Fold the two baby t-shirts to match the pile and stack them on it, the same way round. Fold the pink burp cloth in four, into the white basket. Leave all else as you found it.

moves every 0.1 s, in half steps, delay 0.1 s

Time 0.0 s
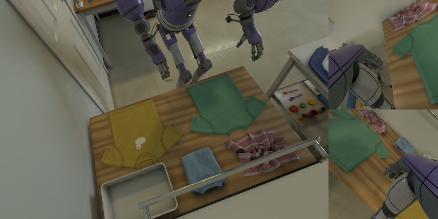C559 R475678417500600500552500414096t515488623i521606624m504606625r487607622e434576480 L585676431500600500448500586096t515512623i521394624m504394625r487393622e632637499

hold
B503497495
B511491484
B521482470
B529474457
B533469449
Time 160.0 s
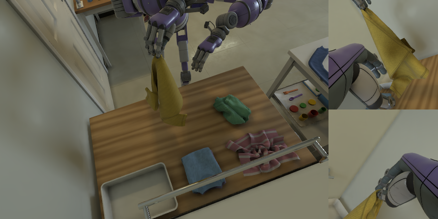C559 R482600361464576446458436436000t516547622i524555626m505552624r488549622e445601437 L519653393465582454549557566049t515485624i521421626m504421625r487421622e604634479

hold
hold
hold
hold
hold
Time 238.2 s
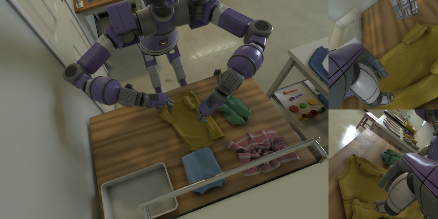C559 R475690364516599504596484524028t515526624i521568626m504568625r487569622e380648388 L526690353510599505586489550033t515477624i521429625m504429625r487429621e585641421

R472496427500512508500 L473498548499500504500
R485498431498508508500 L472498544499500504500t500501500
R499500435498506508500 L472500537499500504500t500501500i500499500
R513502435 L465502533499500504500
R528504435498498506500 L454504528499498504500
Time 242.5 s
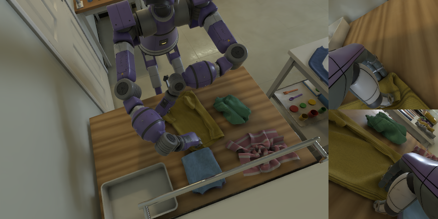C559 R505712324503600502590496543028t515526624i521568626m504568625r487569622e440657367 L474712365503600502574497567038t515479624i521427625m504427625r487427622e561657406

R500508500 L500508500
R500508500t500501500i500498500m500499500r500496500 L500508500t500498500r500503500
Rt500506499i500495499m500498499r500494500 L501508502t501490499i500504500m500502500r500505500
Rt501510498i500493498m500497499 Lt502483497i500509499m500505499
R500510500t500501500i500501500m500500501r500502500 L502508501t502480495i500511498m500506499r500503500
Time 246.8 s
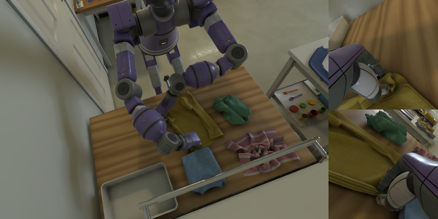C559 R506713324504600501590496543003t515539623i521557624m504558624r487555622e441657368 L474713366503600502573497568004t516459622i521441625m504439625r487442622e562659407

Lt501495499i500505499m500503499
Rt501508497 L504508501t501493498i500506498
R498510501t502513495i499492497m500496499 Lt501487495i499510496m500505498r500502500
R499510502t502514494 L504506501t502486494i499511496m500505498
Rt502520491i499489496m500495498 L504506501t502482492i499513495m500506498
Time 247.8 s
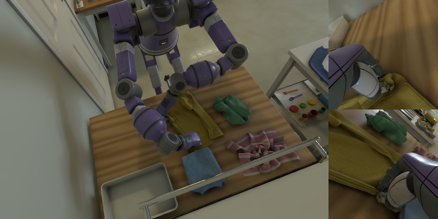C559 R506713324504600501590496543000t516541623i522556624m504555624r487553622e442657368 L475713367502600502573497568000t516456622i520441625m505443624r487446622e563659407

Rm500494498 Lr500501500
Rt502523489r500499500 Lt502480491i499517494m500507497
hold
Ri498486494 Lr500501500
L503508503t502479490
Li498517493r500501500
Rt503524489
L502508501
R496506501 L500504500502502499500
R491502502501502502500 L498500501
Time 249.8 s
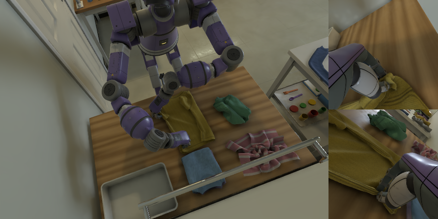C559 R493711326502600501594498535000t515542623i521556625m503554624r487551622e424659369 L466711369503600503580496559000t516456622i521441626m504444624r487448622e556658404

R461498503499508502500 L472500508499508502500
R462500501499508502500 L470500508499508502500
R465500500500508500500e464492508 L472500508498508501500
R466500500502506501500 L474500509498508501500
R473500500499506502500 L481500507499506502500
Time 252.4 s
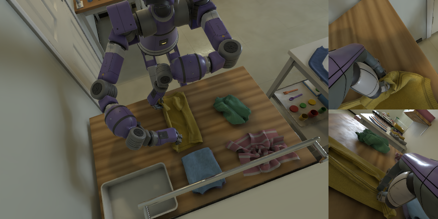C559 R488705329529595508593470524000t515543623i521556625m503554624r487551622e409664374 L473700378531594514586466538000t516456622i521442626m504445624r487448622e551644398

R515508507502500486500 L533516510507506485500e504492501
R515510507502500486500 L529520509507506485500e502498501
R511514503504500487500 L525522508506504487500e498502499
R510512501503500489500 L521522506504504487500e498500499
R508514502503500490500 L517524505503504489500
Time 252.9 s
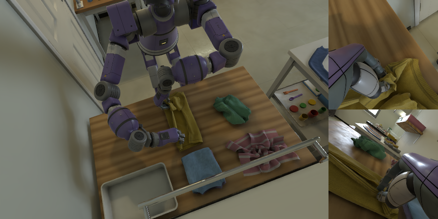C559 R492708330540591511588459523000t515543623i521556625m503554624r487551622e412668376 L481705380543589517583454532000t516456622i521442625m504445624r487448622e552643399

R506510502502500492500 L511520505502504492500
R502508501500500494500 L509514505
L504506501501500498500
hold
R500500500
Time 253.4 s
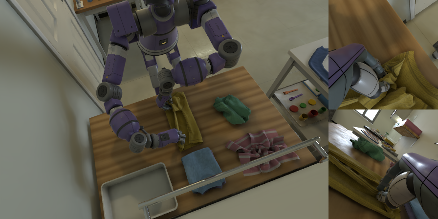C559 R493709330544589511586455522000t516543623i521556625m503554624r487551622e412670377 L483708381547587517581450530000t516456622i521442625m504445624r487448622e551645399

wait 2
Rt502515494i499489496m501497499r500503500 Lt501486494i499513496m500503499r500498500
Rt500501499i499498499m501503501r500507500 Lt500500499i500504498m500498500r500493500
Rt500491501i499504500m500507501r500511500 Lt499510502i500498500m500494501r501492499
Rt499489502i500505500m500508501r500508500 Lt499512502i500496500m500494501r500492500
Rt500489502i500506501r500505500 Lt499512502
Rt500495501i500502500m500502500 Lt500505501
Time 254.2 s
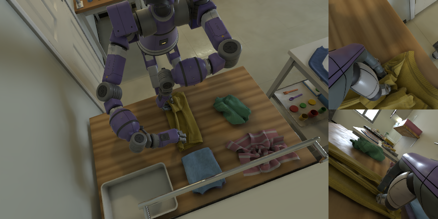C559 R493709330544589511586455522008t515536624i521559625m504560625r487560622e412670377 L483708381547587518581450530008t515464624i521441625m504440625r488440621e551644399

Rt500499500 Lt500501500
Rt500499500i500502500m500502500r500502500 L500502500t500501500i500498500m500498500r500498500
R498502499501500504500t500496500i500505500m500505500r500505500 L496504499499500504500t500505500i500495500m500494500r500494500
R496504499500500508500 L490506499498502508500i500495500
hold
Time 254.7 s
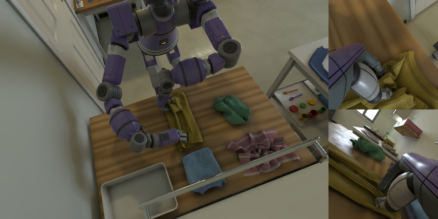C559 R493710330543590511587456522018t515530624i521564625m504564625r487564622e412670376 L482708381546587517582451531019t515470625i521436626m504436625r487436622e551645399

L498502499499500502500
hold
L500500500
hold
R500494500500502500500t500499500 L500494500499500502500i500499500
R501486502499502502500 L502484501498498506500
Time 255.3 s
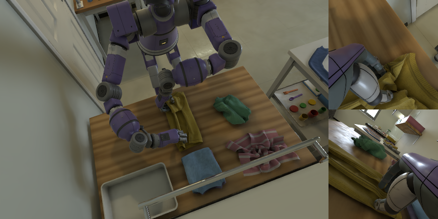C559 R492710330541591511588458522024t515528624i521566625m504567625r487567622e412669376 L481709381544588516583453530026t515474625i521433626m504433625r487432622e552646399

R501476502498504506500i500501500m500501500r500501500 L504470499495496509500t500501500i500499500m500499500r500499500
R504468501498504508500t500499500 L505460497494494513500i500499500
R502466501498508508500t500498500i500502500m500501500r500502500 L512454493493490517500t500502500i500498500m500498500r500498500
R500474500498512508500i500501500r500501500 L522458488492486519500t500501500i500499500
R498482499499514510500i500501500m500501500r500501500e475478499 L535462479492484519500t500502500i500498500
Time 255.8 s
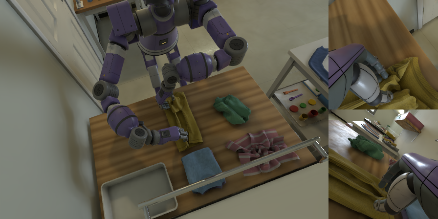C559 R493703330537593508591462519026t515526624i521567625m504567625r487568622e409666376 L482701380534593514585463537028t515475625i521432626m504432625r487431622e558643401

R497484497499518510500 L551464469492480520500i500499500e568490537
R495486496500520508500t500499500i500501500m500501500r500501500 L560470462490478520500m500499500r500499500
R493488496498520508500m500501500 L561476456490476518500
R493494496500518508500i500501500m500501500r500501500 L557488457491478516500
R495496496500516508500 L551496455490480514500
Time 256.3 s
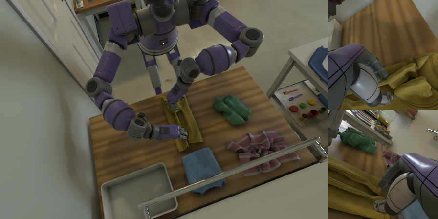C559 R491700329529596501596471504029t515525624i521569625m504569625r487569622e402661376 L495692372515598510582482554031t515476625i521430626m504430625r487430622e575642411

R495498494500516508500t500499500i500501500m500501500r500501500 L549502454490482512500
R495498494500516506500 L547502454490484512500
R495498494502516507500 L549506450490484512500
R497498497502514507500 L543506448491486510500
R497498495500514506500 L539508447491486508500e509506511
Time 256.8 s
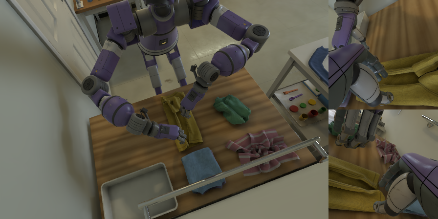C559 R490699328522597498597478490031t515524624i521570625m504570625r487571622e400658377 L508692359502600502573497568032t515476625i521430626m504430625r487429622e583646420

R497500495500514506500 L533508445491486508500e505504506
R498500493500514506500 L529510444491486508500
R498500493502512507500 L521516444492488506500
R498502493502510507500 L516520446492490506500
R500504494502510507500 L514522452493492504500
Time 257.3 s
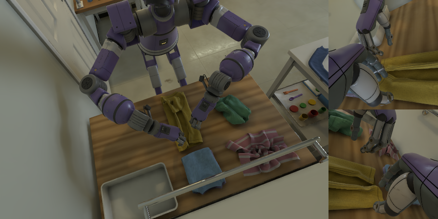C559 R489699326516599496596484477031t514524624i521570625m504570625r487571622e399656376 L516695344495600495564507577032t515476625i521430626m504430625r487429622e583649420

R501504496501508504500 L512520462495492503500
R501504498 L507518471495494503500
R500502500499502502500 L503510482
hold
R500500500
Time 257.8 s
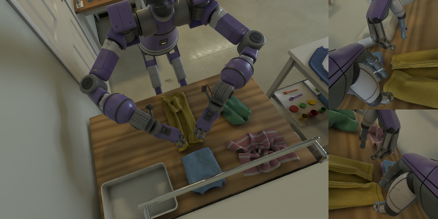C559 R489700325512599496595487472031t514524624i521570625m504570625r487571622e400655376 L519700335493599490559512580032t515476625i521430626m504430625r487429622e580652418

hold
hold
R502500501
R505500504 L505500504 B501498500
R510500507 L511500505 B501494500
R512500508 L512502508 B502491501
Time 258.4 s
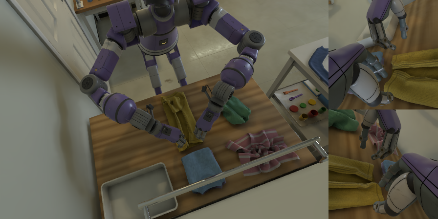C559 R489700325512599496595488471031t514524624i521570625m504570625r487571622e400655375 L519700335493599490559512580032t515476625i521430626m504430625r487429622e580652419

R514500508 L514500510 B502489501
R519500512 L519500512 B503488501
R523500513 L523500513 B503487501
R523500513500502500500 L521500513 B503486501
R524500516e511494493 L523500513e518492518 B503485501
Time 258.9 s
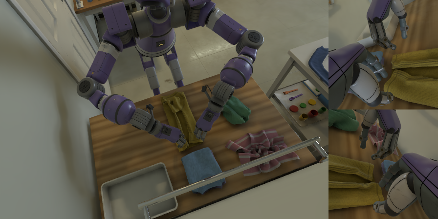C559 R489700325512599496595488472031t514524624i521570625m504570625r487571622e397656371 L519700335493599490559512580032t515476625i521430626m504430625r487429622e579653420

R523498515 L523500513 B504485501
R519500512 L521500513 B504487501
R519502512 L517500512 B503489501
R515500511 L516500509 B502491501
R512498510 L512500508 B501493501
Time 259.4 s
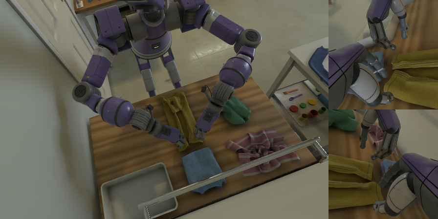C559 R489700325512599496595488471031t514524624i521570625m504570625r487571622e393656365 L519700334493599490559512580032t515476625i521430626m504430625r487429622e576651421

L507500504 B501495500
hold
hold
R502500501
hold
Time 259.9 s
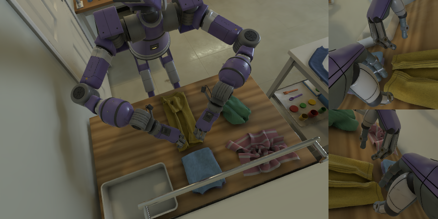C559 R488700325512599496595488471031t514524624i521570625m504570625r487571622e392656364 L518700334493599490559512580032t515476625i521430626m504430625r487429622e576651421

L500500500
hold
hold
R502504501 L500504500
R502508499 L501508498
R503514497501498502500 L499514496502502499500
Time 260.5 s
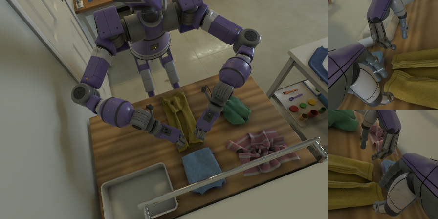C559 R489700325512599496595488471031t514524624i521570625m504570625r487571622e393656364 L519700334493599490559512580032t515476625i521430626m504430625r487429622e576652421

R505518497 L499518496502504499500
R507522498501496502500 L499522496502504499500
R507524496501496504500 L499524496502504499500m500501500r500501500
R507524496501496504500 L500524494503504497500
R507524496 L500524494
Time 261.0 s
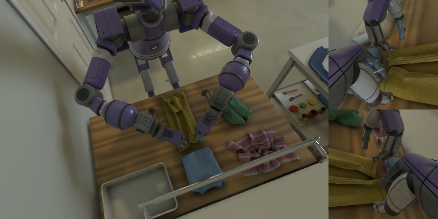C559 R490706324509600497596491474031t514524624i521570625m504570625r487571622e396658364 L518706333494600493561510578031t515476625i521430626m504430625r487430622e574654419

R507522496501498502500 L500522494501502498500
R506518495501498502500t501501500r500499500 L499520496501504498500t500499500i500501500
R505514497501498502500t501500500i500499500m500499500 L499516496
R502510499499498502500 L501510498502502499500
R502506499
